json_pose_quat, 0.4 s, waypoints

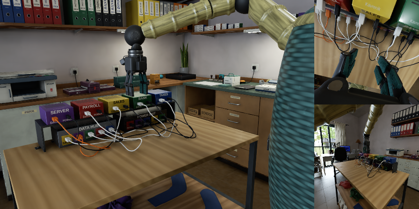R 769 -239 224, 1 -1 -100, -34 -94 0, 58. Base. Camera 132 565 398, 54 -81 -23, -84 -55 -2
{"arm": {"position": [0.769, -0.239, 0.224], "rotation": [0.002, 0.985, -0.174, 0.006], "gripper": 0.058}, "base": [0.000, 0.000, 0.000]}

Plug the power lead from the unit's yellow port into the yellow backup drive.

{"arm": {"position": [0.688, -0.207, 0.269], "rotation": [-0.001, 0.985, -0.173, -0.002]}}
